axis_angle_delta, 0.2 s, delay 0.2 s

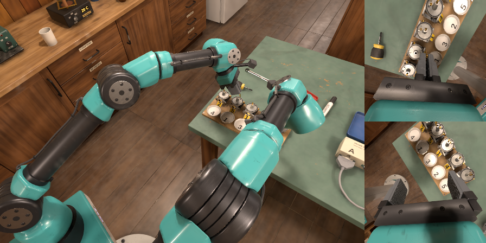R 771 -101 1030, 11 63 -77, 98 -22 -4, 93. L 843 74 983, 17 -43 -89, -89 -45 5, 4. Camera 293 -331 1692, 33 50 -80, 75 -65 -9

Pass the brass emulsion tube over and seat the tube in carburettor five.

right position: -1.4 -1.4 -0.1; rotation: -0.95 0.14 -0.28 13.0; gripper: 9.4
left position: 0.9 1.8 -1.2; rotation: 0.76 0.22 0.62 14.1; gripper: 0.0
